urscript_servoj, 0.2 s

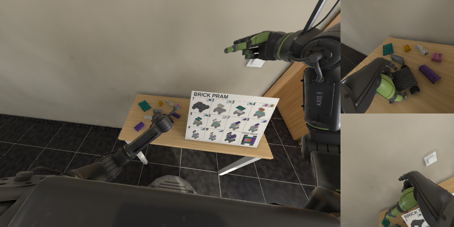R joints 55 41 -19 120 -127 81 -77, 534 -161 1247, 40 83 -40, 87 -48 -13, 72, tips 15 -12 123, 15 105 124, 6 44 74, -10 40 66, -21 39 60. L joints 18 12 -44 97 -18 -86 100, 494 94 794, 27 -23 -93, -64 -77 0, 50, tips 15 -2 124, 15 -91 125, 6 -44 72, -10 -40 61, -22 -39 56. Torso joints 464. Base. Camera 96 7 1424, 59 7 -81, 11 -99 0
servoj([0.9556, 0.7200, -0.3236, 2.0954, -2.2226, 1.4135, -1.3453]) # right
rq_move(64) # right
set_thumb([0.015, -0.012, 0.123]) # right
set_index([0.015, 0.105, 0.124]) # right
set_middle([0.006, 0.044, 0.074]) # right
set_ring([-0.010, 0.040, 0.066]) # right
set_little([-0.021, 0.039, 0.060]) # right
servoj([0.3213, 0.2037, -0.7637, 1.6938, -0.3062, -1.5084, 1.7436]) # left
rq_move(122) # left
set_thumb([0.015, -0.002, 0.124]) # left
set_index([0.015, -0.091, 0.125]) # left
set_middle([0.006, -0.044, 0.072]) # left
set_ring([-0.010, -0.040, 0.061]) # left
set_little([-0.022, -0.039, 0.056]) # left
set_torso([0.464])
set_base([0.000, 0.000, 0.0000])

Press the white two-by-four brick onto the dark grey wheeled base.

set_index([0.015, 0.106, 0.124]) # right
set_middle([0.006, 0.043, 0.075]) # right
servoj([0.3297, 0.2073, -0.7497, 1.7435, -0.2947, -1.5545, 1.7145]) # left
set_thumb([0.015, -0.003, 0.124]) # left
set_index([0.015, -0.092, 0.125]) # left
set_middle([0.006, -0.044, 0.074]) # left
set_ring([-0.010, -0.040, 0.066]) # left
set_little([-0.021, -0.039, 0.059]) # left
